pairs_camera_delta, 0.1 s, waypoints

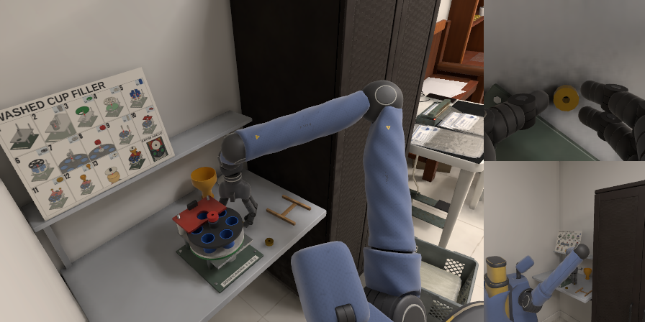R -11 211 1171, 10 84 54, 98 0 -18, 32, tips 0 -28 176, 15 26 178, -15 27 178. Base. Camera 838, -10 -84 -54

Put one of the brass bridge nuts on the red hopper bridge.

position x=+0 y=+6 z=+5 grip=+1 thumb thumb_x=+0 thumb_y=+1 thumb_z=+0 index index_x=+0 index_y=+0 index_z=-1 middle middle_x=+0 middle_y=+0 middle_z=+0 | base forward=+0 left=+0 turn_left=+0.0
